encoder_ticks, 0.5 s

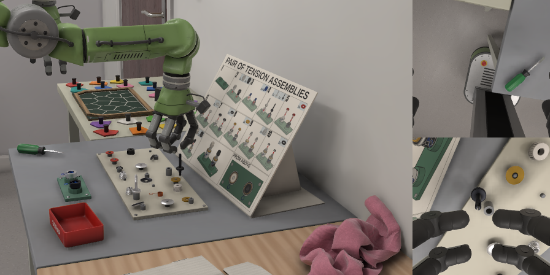R joints -4 25 37 29 146 114 -72, 610 -148 68, -5 6 -100, -78 -62 0, 19, tips 18 -17 131, 18 18 130, -18 17 131, -18 -18 131. L joints 0 -55 94 76 112 158 -147, 369 198 201, 0 0 -100, 20 -98 0, 126, tips 18 74 147, 18 -74 147, -18 -74 147, -18 74 147. Torso joints 789. Base. Camera 261 -1535 587, 28 90 -32, 96 -29 2
2006,2331,2465,2376,3710,3340,1229,19,18,-17,131,18,18,130,-18,17,131,-18,-18,131,2048,1425,3122,2918,3317,3840,379,126,18,74,147,18,-74,147,-18,-74,147,-18,74,147,789,0,0,2048

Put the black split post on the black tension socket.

2007,2340,2458,2370,3715,3330,1210,19,18,-17,131,18,18,130,-18,17,131,-18,-17,131,2048,1425,3123,2917,3317,3841,379,126,18,74,147,18,-74,147,-18,-74,147,-18,74,147,789,0,0,2048
